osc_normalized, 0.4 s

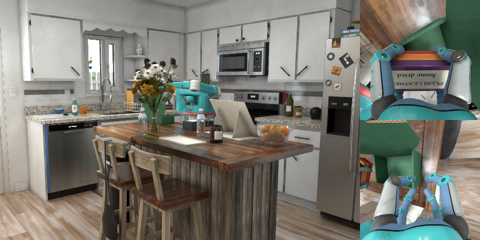R 422 -260 1114, 39 34 -85, -67 -52 -52, 30, tips 0 -22 123, 22 0 123, 0 22 123, -21 0 123. L 451 7 1082, 0 0 -100, 97 24 0, 79, tips 0 48 123, 48 0 123, 0 -44 123, -44 0 123. Base. Camera 2504 2229 1340, -70 -70 -12, -70 71 0

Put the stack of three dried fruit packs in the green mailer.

[0.076, -0.136, -0.011, -0.008, -0.259, 0.362, 0.53, 0.000, 0.000, 0.000, 0.000, 0.000, 0.000, 0.000, 0.000, 0.000, 0.000, 0.000, 0.000, 0.063, -0.248, -0.109, 0.003, 0.006, 0.436, -0.01, 0.000, 0.000, -0.006, 0.000, 0.006, 0.000, 0.000, 0.000, 0.000, 0.000, 0.000, 0.000, 0.000, 0.000, 0.000]
